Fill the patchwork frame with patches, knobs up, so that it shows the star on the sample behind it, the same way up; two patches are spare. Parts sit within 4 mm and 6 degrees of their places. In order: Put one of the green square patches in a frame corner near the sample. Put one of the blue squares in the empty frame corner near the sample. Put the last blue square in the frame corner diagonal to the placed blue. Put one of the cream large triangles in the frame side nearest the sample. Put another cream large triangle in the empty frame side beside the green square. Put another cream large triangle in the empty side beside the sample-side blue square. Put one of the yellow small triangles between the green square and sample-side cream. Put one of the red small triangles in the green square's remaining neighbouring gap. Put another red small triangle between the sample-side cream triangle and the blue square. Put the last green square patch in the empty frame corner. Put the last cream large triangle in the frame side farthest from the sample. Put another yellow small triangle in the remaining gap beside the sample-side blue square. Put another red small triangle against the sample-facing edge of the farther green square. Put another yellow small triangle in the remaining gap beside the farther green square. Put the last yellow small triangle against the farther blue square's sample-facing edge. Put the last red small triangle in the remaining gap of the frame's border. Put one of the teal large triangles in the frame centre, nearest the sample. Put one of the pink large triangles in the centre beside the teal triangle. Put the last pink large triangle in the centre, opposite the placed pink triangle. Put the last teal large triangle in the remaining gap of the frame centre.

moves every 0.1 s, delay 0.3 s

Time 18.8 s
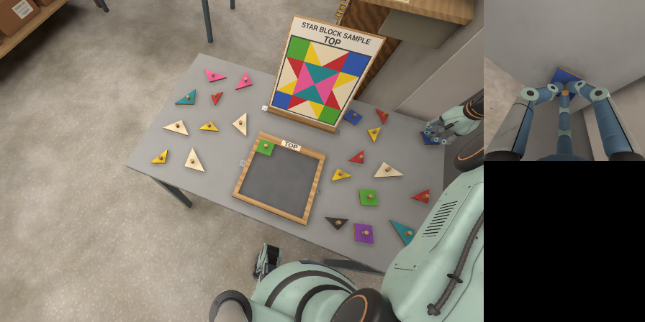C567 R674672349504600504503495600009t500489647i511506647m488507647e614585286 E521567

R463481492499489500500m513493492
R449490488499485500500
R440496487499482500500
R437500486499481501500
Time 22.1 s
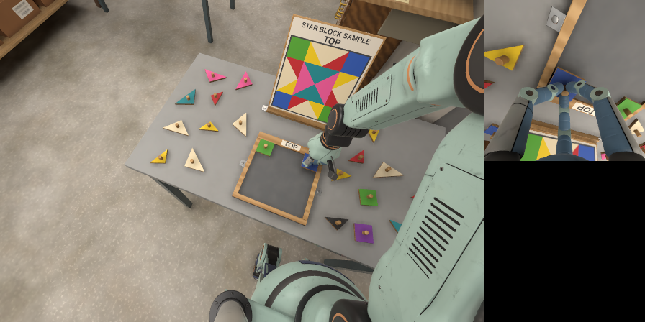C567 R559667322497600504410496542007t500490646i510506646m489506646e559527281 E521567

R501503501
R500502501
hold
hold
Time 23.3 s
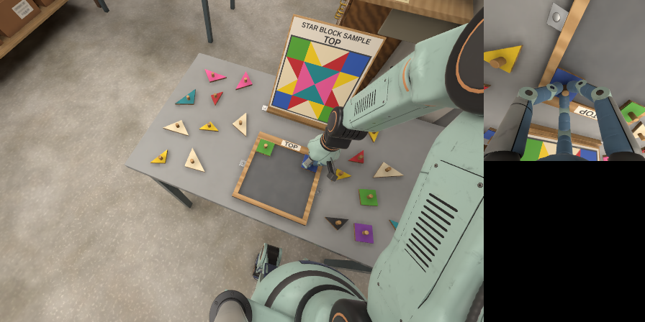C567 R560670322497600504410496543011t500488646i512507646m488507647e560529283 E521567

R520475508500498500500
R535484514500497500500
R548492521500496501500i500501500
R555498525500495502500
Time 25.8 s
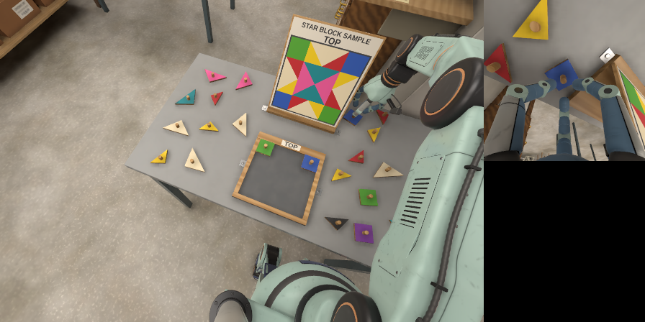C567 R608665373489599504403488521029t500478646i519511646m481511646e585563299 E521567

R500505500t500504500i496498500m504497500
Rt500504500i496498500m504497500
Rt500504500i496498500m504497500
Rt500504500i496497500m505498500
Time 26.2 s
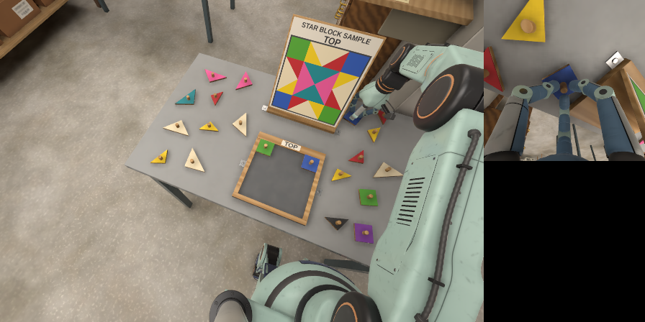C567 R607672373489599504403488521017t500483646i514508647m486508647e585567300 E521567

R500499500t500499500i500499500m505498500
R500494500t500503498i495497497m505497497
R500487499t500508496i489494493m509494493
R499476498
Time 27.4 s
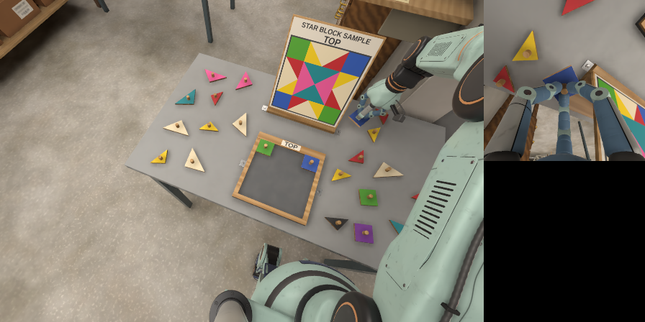C567 R605658362490599505405489530007t500487646i510506646m491505646e582546290 E521567

R460500455498515499500
R457500460499515499500t500510495
R453501463499515500500
R450501468499515500500
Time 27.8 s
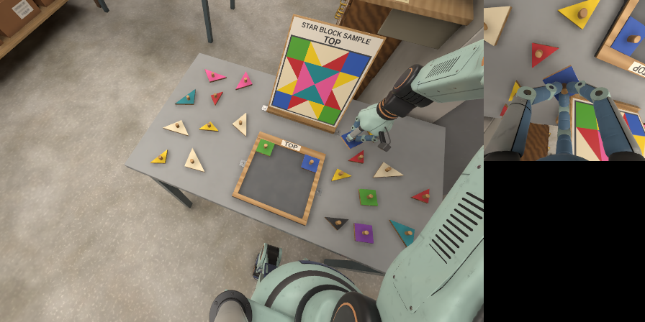C567 R591657337492599506416490553007t500488646i510506646m491505646e575530280 E521567

R448500472499515499500
R447500475499515499500
R445500478500516500500
R445500481500516500500
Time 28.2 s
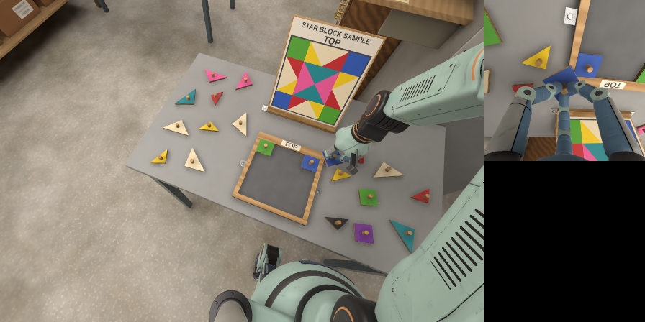C567 R572658321495600507430491571007t500488646i510506646m491505646e565521273 E521567

R444500483500515500500
R443500484500515500500
R443500485500515500500
R443501486500516501500
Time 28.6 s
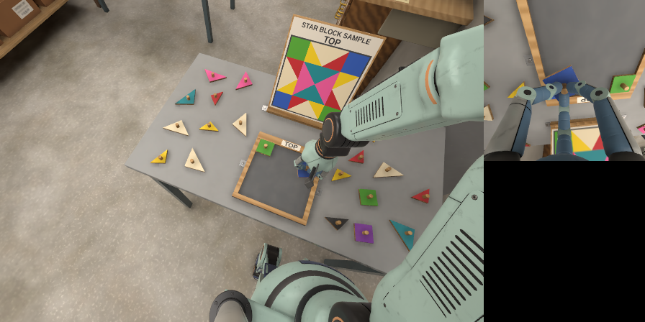C567 R548657311498600508448492585007t500488646i510506646m491505646e553517269 E521567

R445502487500516501500
R451506488500514501500
R459511490500511501500
R475517494500507502500i488490492
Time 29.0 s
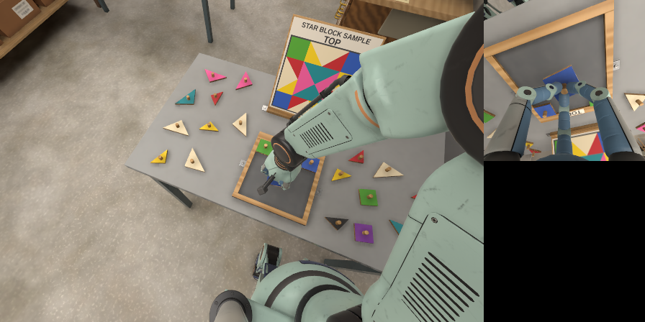C567 R524657304500600508468492594007t500488646i510506646m491505646e541516267 E521567

R490520498
R497517499500501501500t500509496i490491494m509495495
R499510500t500507497i492493495m507496496
R500504500
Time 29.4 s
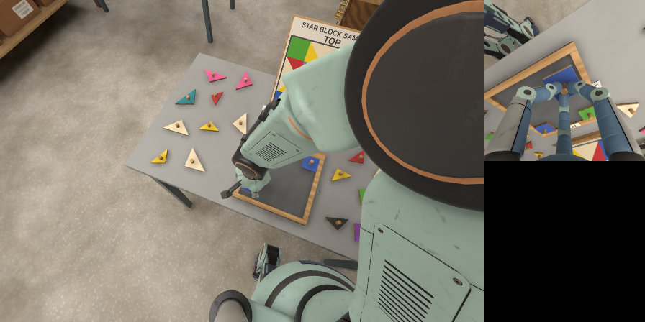C567 R507661300501600508483492598007t500488646i510506646m491505646e530519269 E521567

hold
hold
R501501500499499500500
R502503500497499501500
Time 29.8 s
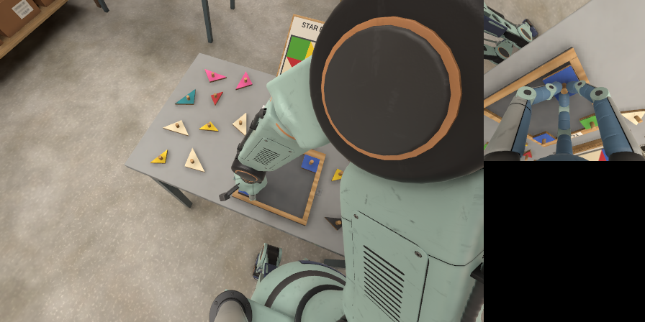C567 R506667299500600508485492598007t500487646i511506646m491505646e527523272 E521567

R502504501496499502500
R501505501
R500505500
R499505499
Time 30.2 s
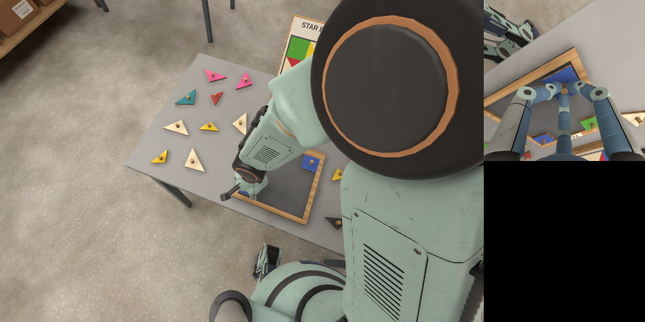C567 R506667299500600506484494598007t500487646i511506646m491505646e527523273 E521567

R498504499
R498504500
R498503500
R500500500t501508496
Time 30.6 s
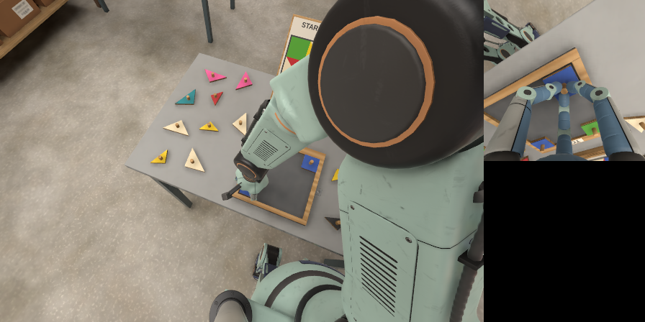C567 R506669299498600504483496599007t500487646i511506646m491505646e527525275 E521567

R500500500t501510495i490492494m509495495
hold
hold
hold
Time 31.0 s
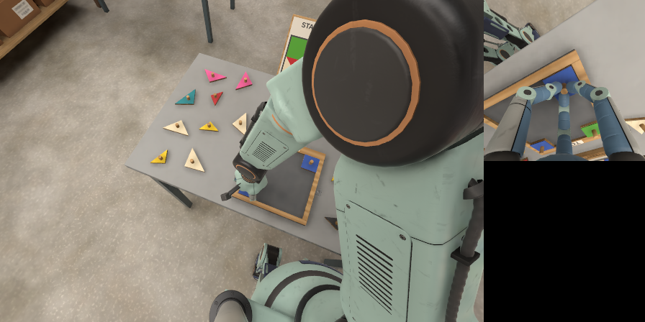C567 R506670299498600504483495599007t500487646i511506646m491505646e527525276 E521567

hold
R500500500t501509496m508495496
R500497500t501508496i492493495m506496497
R500494500
R500493500
R500493500
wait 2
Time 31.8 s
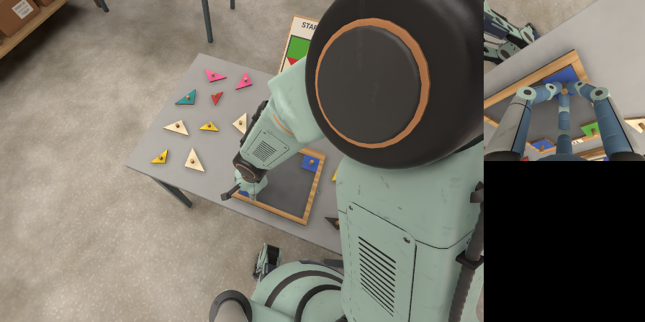C567 R506669299498600504483495599008t500487646i511506646m491505646e527525275 E521567

hold
hold
R501501501500499499500
R502502501
R501504500
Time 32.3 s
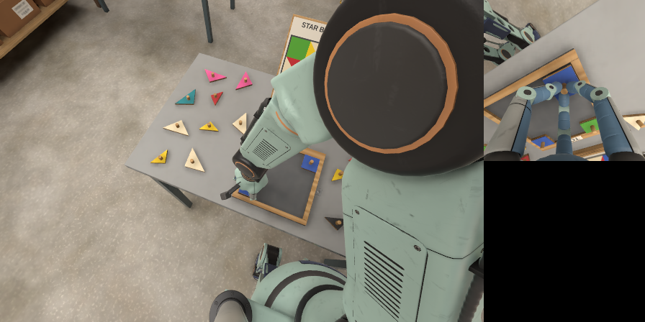C567 R506667299498600504483495599008t500487646i511506646m491505646e528523273 E521567

R500505499
R498505499
R498504499
R498504500501500500500
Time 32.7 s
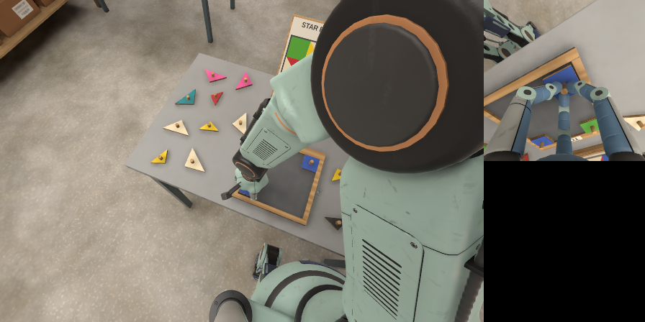C567 R506668299499600504482496598008t500487646i511506646m491505646e527524274 E521567

hold
hold
Rt501510495i490491494m509495495
Rt501510495
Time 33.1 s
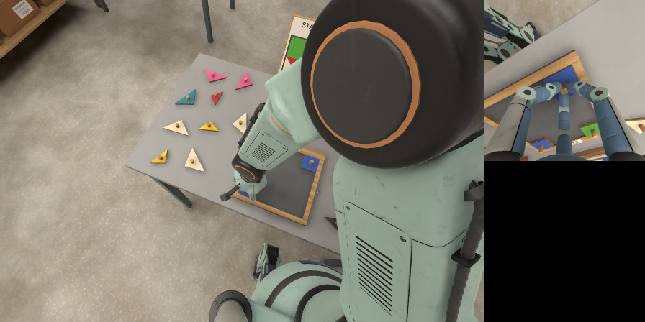C567 R505670299499600505482495598008t500487646i511506646m491505646e526525275 E521567

Rt501510495
Rt501510495
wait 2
Rt500506497i494495496m505497497
R500501500t500501500i499499500m501499500
Rt500498500i502501500m498501500
R500500500t500496500i503502500m497502500
R500495500t500492500i507504500m492505500
R500488501t500491500i509505500m490506500
R500478502t500494500i506504500m493505500
R500472505i503502500
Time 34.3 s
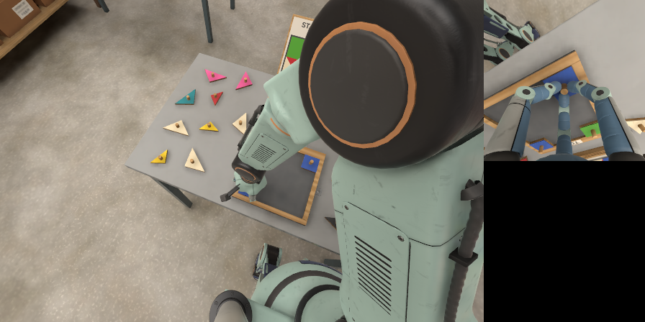C567 R505670299499600505482495598012t500485646i512507647m489506646e526525275 E521567

R498475517
R496484531499501500500
R495493544
R494498552499501499500
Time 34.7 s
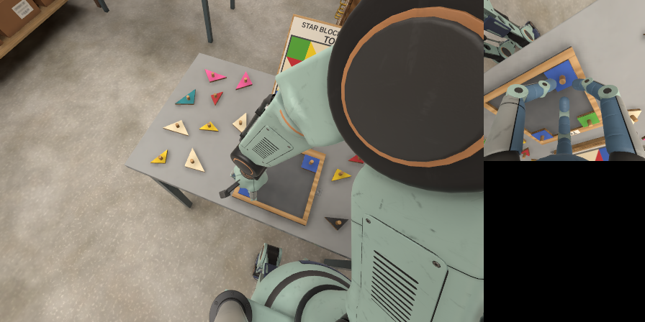C567 R505662300499600505482495598030t500477646i520512647m480511646e530520270 E521567

R494500554499501499500
R494500554499501500500
R494500555499501500500
R494501554499501500500
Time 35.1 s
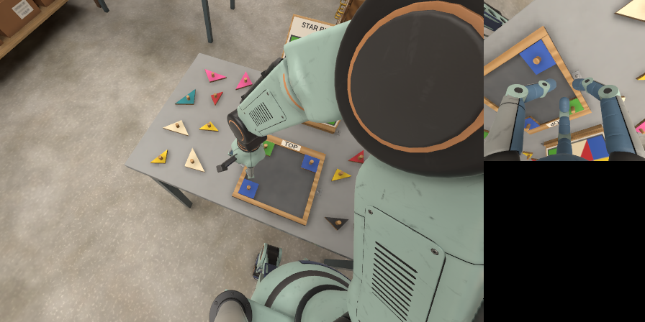C567 R504657314499600504483496599030t500477646i520512647m480512646e530523274 E521567

R494501555499501499500
R494501553
R495504547500501500500
R496508538
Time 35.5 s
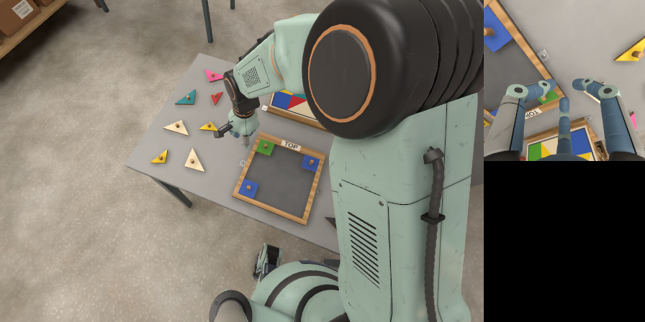C567 R500657341500600501485499599031t500477646i520512647m480512646e529534285 E521567

R497512523
R499515510
R500512503
R500508501
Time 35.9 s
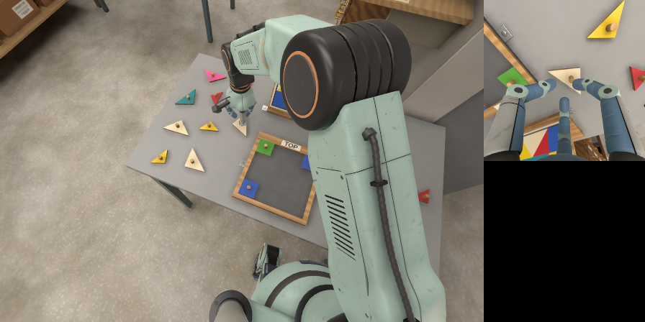C567 R498659360500600499486501599031t500477646i520512647m480512646e526548295 E521567

R500504500
hold
hold
R499507500t500504500i496497500m504498500
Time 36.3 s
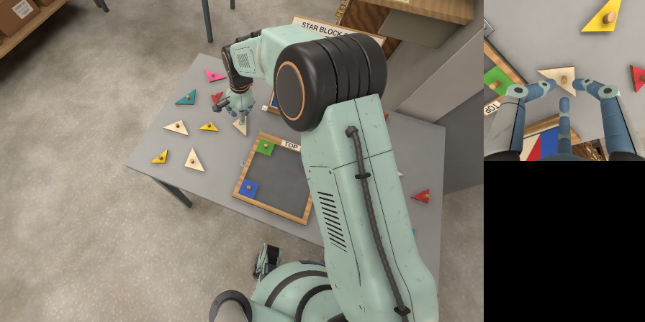C567 R498664363500600500486500599031t500477646i520512647m480512646e525553297 E521567

R499515500
R499517500t500504500i496497500m504497500
R500515500t500504500i495497500m504497500
R500510500t500504500m504497500
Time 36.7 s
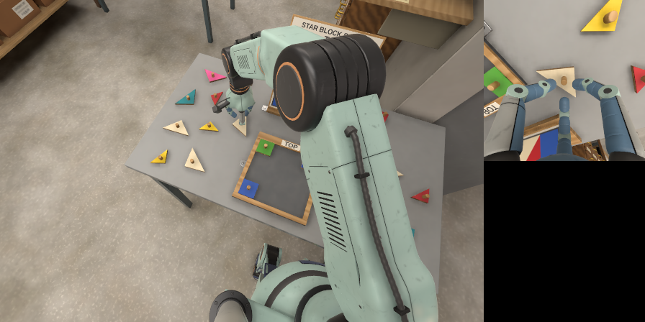C567 R497666363500600500486500599029t500478646i519511647m481511646e525553298 E521567

R500505500t500504500i495498500m504498500
Rt500504500i495497500m504498500
Rt500504500i495497500m504498500
Rt500504500i495497500m504497500
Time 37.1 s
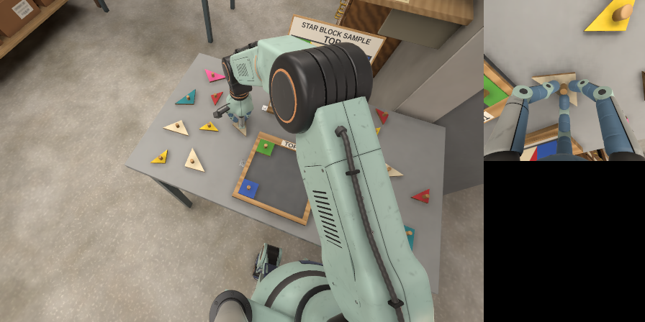C567 R497672363500600500486500599017t500483646i514508647m486508647e525557299 E521567

R500499500t500502499i496498498m503498498
R500494500t500506497i491495494m508495495
R500487500t500510494i487492490m513493491
R502475499500499500500i487492491m514493491
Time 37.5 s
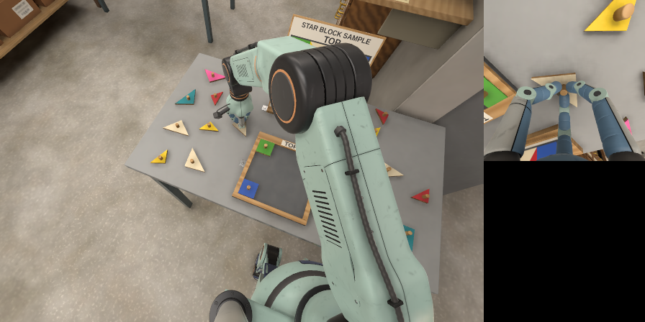C567 R497672363500600500486500599010t500486647i510506648m489507647e525557299 E521567

R505467497500496500500t500510495m513493492
R514471488500488500500
R525481480500480500500m512493493
R535490473499472500500
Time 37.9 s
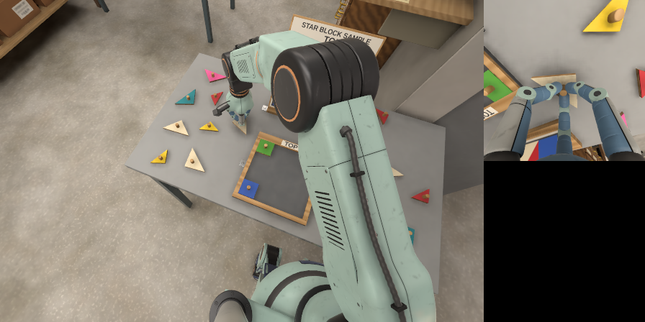C567 R498666363500600500485500599007t500487646i509505646m490506646e525553297 E521567

R540497468499467500500
R543500466499465500500
R544500465499464499500
R543500466499465499500
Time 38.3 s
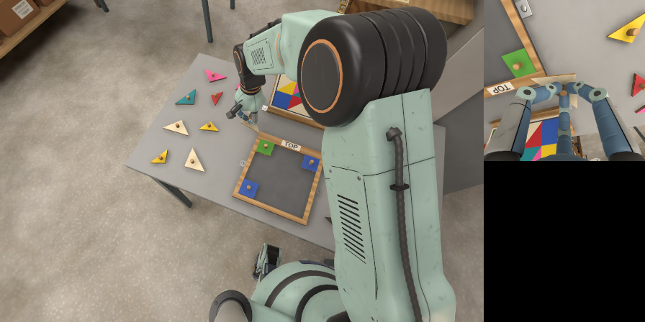C567 R508657355500600501458499591007t500487646i509505646m490506646e532541291 E521567

R542501467499465500500
R537505471499470500500
R530511476499475500500
R518517486500484499500
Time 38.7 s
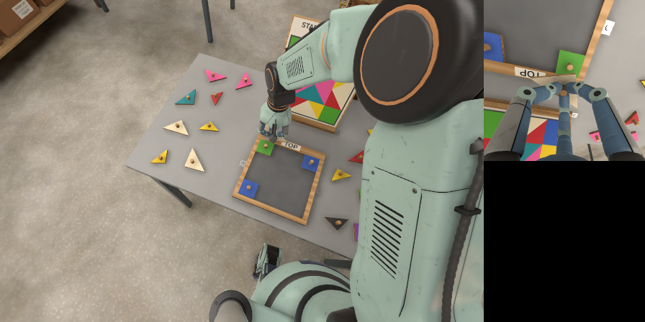C567 R527657341500600501418500558007t500487646i509505646m490506646e542530284 E521567

R507520494500493499500
R502517498
R500510500
R500505500
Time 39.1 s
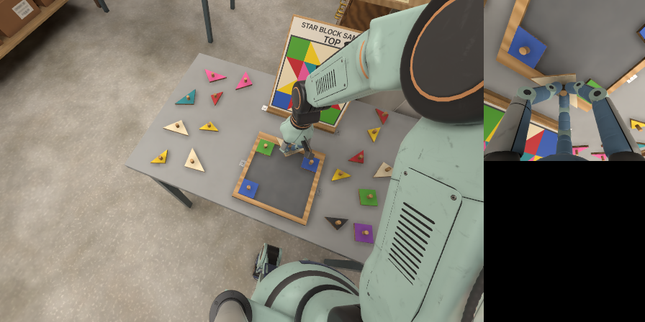C567 R539661331499600500404499527007t500487646i509505646m490506646e548527282 E521567

hold
hold
hold
R500500500
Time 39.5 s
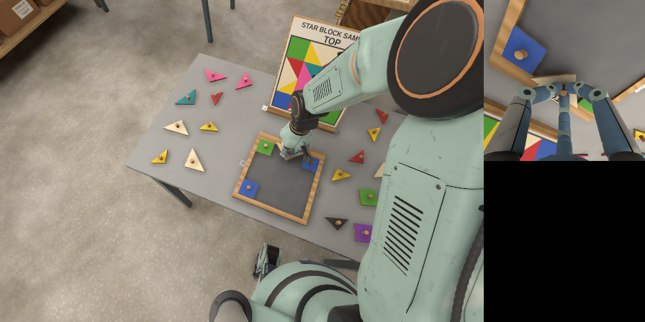C567 R540667330500600500403500523007t500487646i509505646m490506646e548530285 E521567

R500501499500499500500
R500503499
R500505500
R500506500
R500505501
R500505502
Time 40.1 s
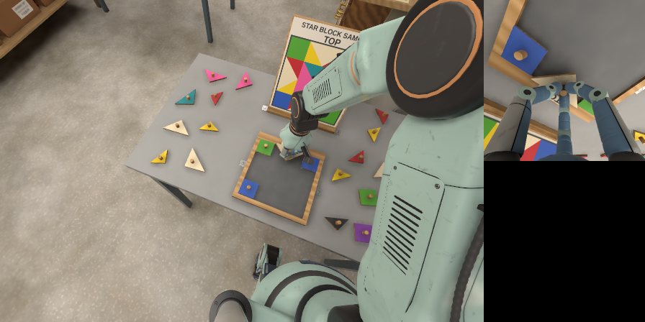C567 R540668330500600500403500522007t500487646i509505646m490506646e548531285 E521567

R500504502
R500503501
hold
hold
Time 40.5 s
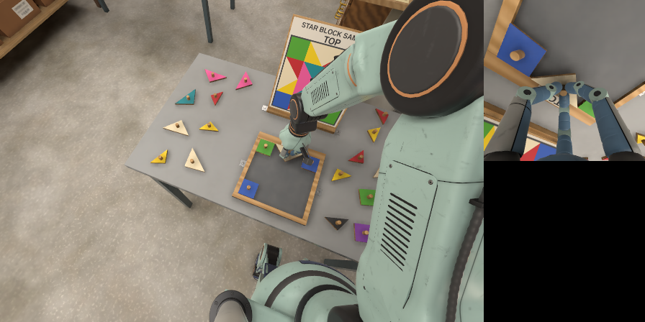C567 R540670331500600500403500523007t500487646i509505646m490506646e548532287 E521567

Rt500510495i489493493m511493494
Rt500505498i494496497m505496497
R500501500t500499500i500501500m499500500
Rt500498500i502501500m498501500
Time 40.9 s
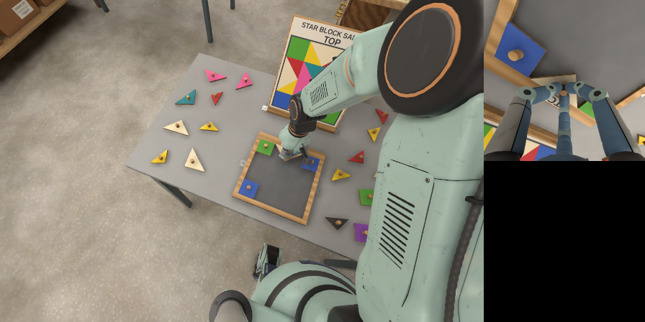C567 R540671331500600500403500523007t500487646i509505646m490506646e548533287 E521567

R500500500t500496500i503502500m497502500
R500495500t500490500i510506500m491505500
R500487500i510506500
R498477500t500495500i507504500
R494471499500502500500
R481475498500507500500
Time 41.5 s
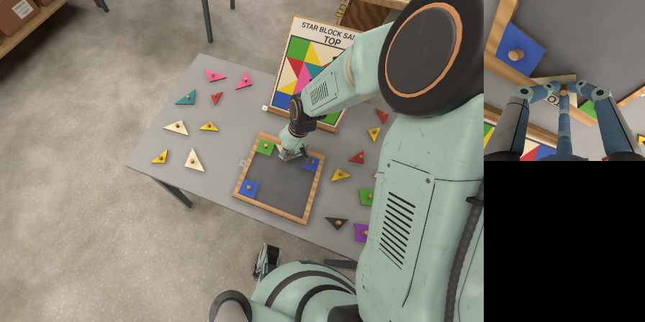C567 R540670331500600500403500523018t500482646i513508646m486508646e548532287 E521567

R466483498500512500500
R451492497500517500500
R443498496500520500500
R440500495500521500500
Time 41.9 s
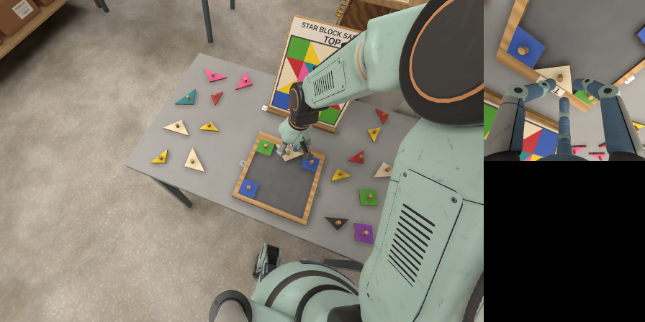C567 R538660331500600501403500525031t500476646i520512646m480511646e546526281 E521567

R440500496500521501500
R441501495500521501500
R441501496500521501500
R441500496500521501500
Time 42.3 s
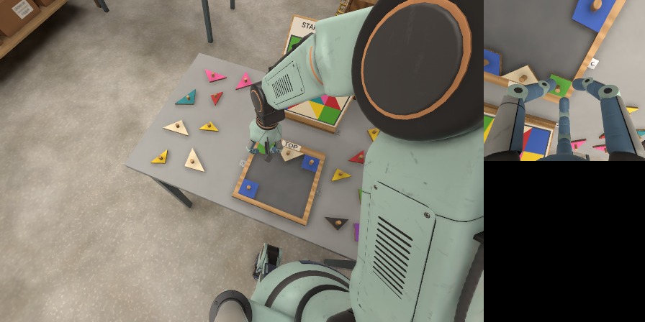C567 R516657329501600500413501549031t500476646i520512647m480511646e535526279 E521567

R441500496500521501500
R441500495500521501500
R441501495501521501500
R449504496501518500500
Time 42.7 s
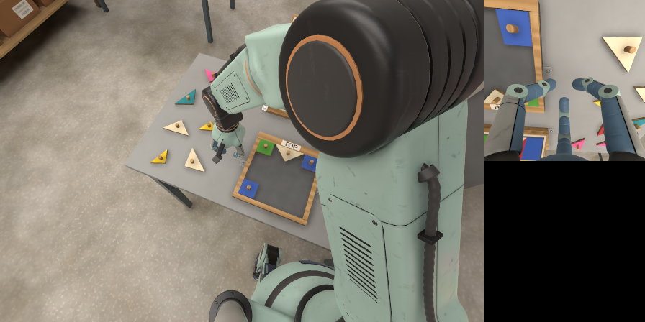C567 R487657326501600500435500576031t500476646i520512647m480511646e522530279 E521567

R458509497500515500500
R474514499500510501500
R490515500
R498512500500501501500
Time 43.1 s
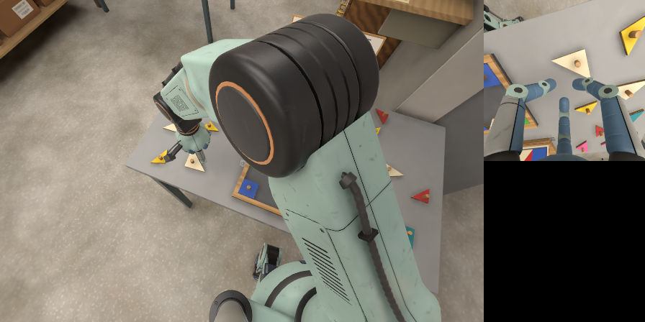C567 R463658324501600500460500592031t500476646i520512647m480511646e508537278 E521567

R500508499
hold
hold
hold
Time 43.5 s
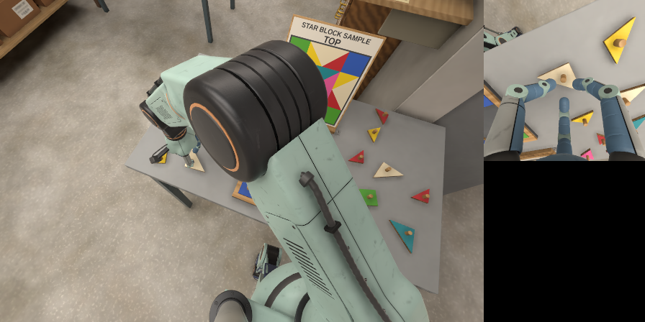C567 R455664323500600500469500595031t500476646i520512647m480511646e503543279 E521567

R500508500t500504500i496498500m504498500
R499515499
R499517499t500504500i496497500m504498500
R499514499t500504500i496497500m504498500
